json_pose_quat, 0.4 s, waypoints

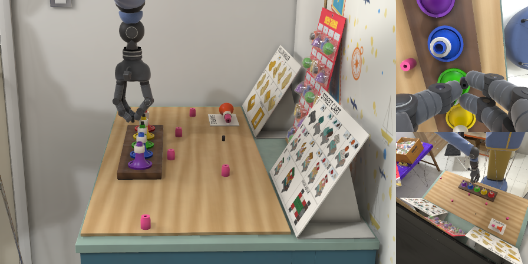R 607 -214 152, 0 1 -100, -90 44 0, 0, tips 0 -11 176, 15 14 179, -15 8 177. Base. Camera 316 -2031 695, 25 92 -31, 96 -26 1
{"arm": {"position": [0.607, -0.214, 0.152], "rotation": [0.003, -0.527, 0.850, 0.002], "gripper": 0.000, "thumb": [0.000, -0.011, 0.176], "index": [0.015, 0.014, 0.179], "middle": [-0.015, 0.008, 0.177]}, "base": [0.000, 0.000, 0.000]}

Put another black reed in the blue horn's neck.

{"arm": {"position": [0.617, -0.237, 0.152], "rotation": [0.001, -0.390, 0.921, 0.001], "thumb": [0.000, -0.008, 0.174], "index": [0.015, 0.008, 0.177]}, "base": [0.000, 0.001, 0.000]}
